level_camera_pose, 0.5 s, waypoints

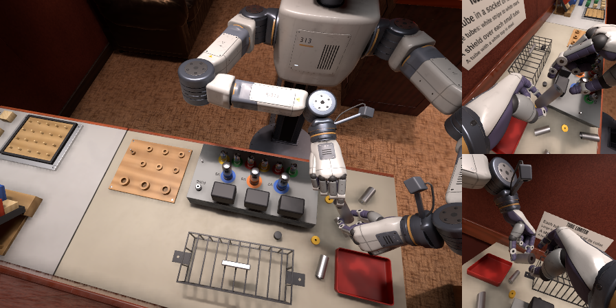R 237 577 190, 24 81 -54, -19 -50 -84, 28, tips 15 17 124, 15 76 125, 6 44 74, -10 40 66, -22 39 60. L 273 628 147, -10 84 53, 85 -21 48, 12, tips 15 -28 124, 15 -65 125, 7 -45 62, -10 -43 56, -22 -42 51. Base. Camera 854, -4 88 47, 100 4 0
R559644298524581446481450416028t500500500i500500500m500500500r500500500l500500500 L568657287490584553585479548012t500500500i500500500m500500500r500500500l500500500 B500500500

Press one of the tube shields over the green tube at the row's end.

R564652292526578443479447418015t500509500i500492500 L568657287490584553585480548000t501488497i502511497
